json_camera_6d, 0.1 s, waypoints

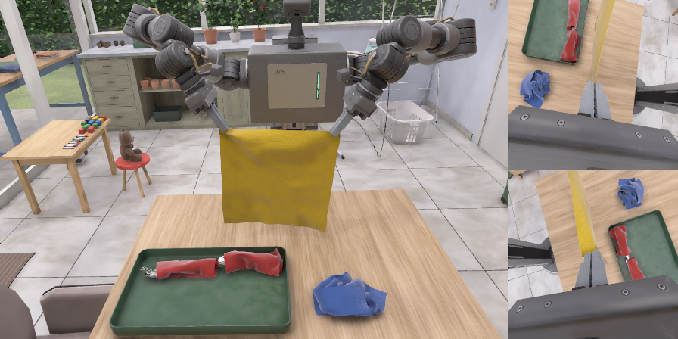R -84 -119 981, 56 75 36, -11 50 -86, 2. L 218 -104 971, -52 74 44, 6 -48 88, 2. Base. Camera 756, -4 -88 -48
{"right": {"position": [-0.084, -0.119, 0.981], "rotation": [0.824, -0.435, -0.364, -0.115, 0.500, -0.858], "gripper": 0.002}, "left": {"position": [0.218, -0.104, 0.971], "rotation": [-0.854, -0.478, -0.205, 0.058, -0.480, 0.876], "gripper": 0.002}, "base": [0.000, 0.000, 0.000]}

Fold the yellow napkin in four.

{"right": {"position": [-0.089, -0.106, 0.986], "rotation": [0.820, -0.477, -0.315, -0.060, 0.475, -0.878], "gripper": 0.000}, "left": {"position": [0.215, -0.108, 0.965], "rotation": [-0.883, -0.432, -0.181, 0.058, -0.483, 0.874], "gripper": 0.003}, "base": [0.000, 0.000, 0.000]}
